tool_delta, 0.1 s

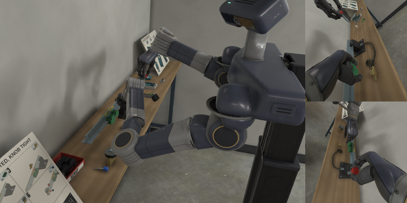R -16 498 1334, -17 99 4, -63 -7 -77, 18, tips 15 29 124, 24 62 125, 5 63 125, -10 43 56, -22 41 51. L -98 605 1097, -28 96 6, 5 8 -100, 20, tips 15 -22 124, 15 -71 126, 6 -44 74, -10 -40 66, -21 -39 60. Base. Camera 721, 2 44 90, 100 -5 0

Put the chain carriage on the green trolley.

R500500500500500500485t502520494i498491497m500491497r500500500l501499501 L506502520502497517500t500500500i499500500m500500499r500500499l500500499
